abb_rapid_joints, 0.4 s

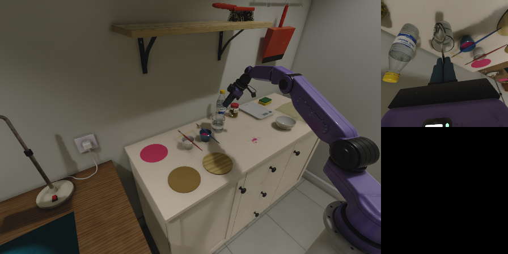R joints 35 -16 66 38 27 64 -79, 701 -188 191, 36 31 -88, -76 65 -8, 7. Camera 54 490 646, 69 -47 -55, -56 -83 0
MoveAbsJ [35.5,-16.5,65.6,37.6,27.0,64.3,-78.7], vmax, fine, tool0;
g_MoveTo 6.9;

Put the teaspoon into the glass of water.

MoveAbsJ [33.3,-14.4,68.5,33.2,37.5,61.7,-73.1], vmax, fine, tool0;
g_MoveTo 5.5;
